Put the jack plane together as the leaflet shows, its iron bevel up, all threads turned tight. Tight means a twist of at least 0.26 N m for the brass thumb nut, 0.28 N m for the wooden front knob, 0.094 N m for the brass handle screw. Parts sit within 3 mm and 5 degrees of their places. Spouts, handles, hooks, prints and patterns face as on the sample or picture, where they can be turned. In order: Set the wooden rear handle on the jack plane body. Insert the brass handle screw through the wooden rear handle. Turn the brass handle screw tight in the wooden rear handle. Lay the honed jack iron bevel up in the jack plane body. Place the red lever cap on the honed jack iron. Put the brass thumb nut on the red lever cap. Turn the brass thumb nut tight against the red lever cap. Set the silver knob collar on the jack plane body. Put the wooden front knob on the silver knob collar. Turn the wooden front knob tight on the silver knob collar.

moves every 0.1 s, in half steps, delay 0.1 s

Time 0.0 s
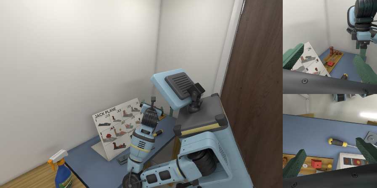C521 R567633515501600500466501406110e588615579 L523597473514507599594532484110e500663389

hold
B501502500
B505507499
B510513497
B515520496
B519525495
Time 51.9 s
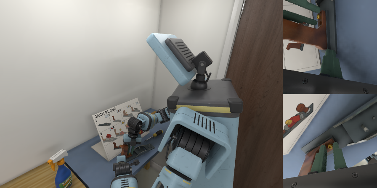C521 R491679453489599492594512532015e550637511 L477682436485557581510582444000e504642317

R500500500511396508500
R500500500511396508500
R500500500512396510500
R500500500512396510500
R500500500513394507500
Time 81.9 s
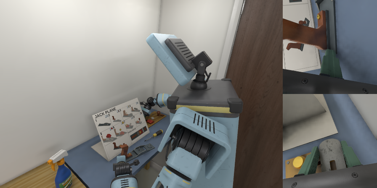C521 R503679557446568450432499573048e592612546 L477682436485557581510582444000e504642317

Re504526487
Re502526486
Re501528484
Re501528484
Re498528483
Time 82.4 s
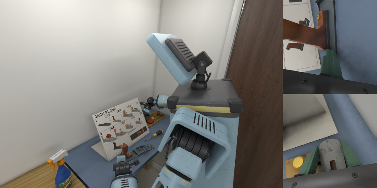C521 R503679557446568450432500573048e593619542 L477682436485557581510582444000e504642317

R499502498e497530481
Re494530480
R499492498
R500478500e506502499
R515468503500502500500e525492505
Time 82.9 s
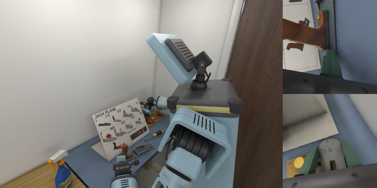C521 R503677557446568450432499573048e593626538 L477682436485557581510582444000e504642317

R542470503
R568474501496502502500
R588482491495502503500e592484495
R593486479497502504500e601484486
R584488467497502504500e593494474
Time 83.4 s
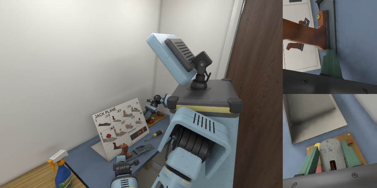C521 R520670556444566450434500575048e609622539 L477682436485557581510582444000e504642317

R579488457e585508460
R576492442495502503500e587508450
R570492430496502505500e585502447
R557492419496502505500e580502441
R543494410496502502500e567506438
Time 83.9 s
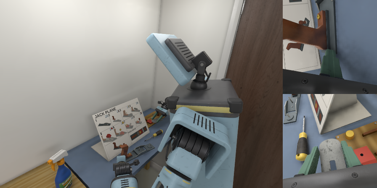C521 R540668540441563450435499576048e634622528 L477682436485557581510582444000e504642317

R529492404496502502500
R515494400495502503500
R501496398496502505500
R489494400497502504500
R478494401497502504500
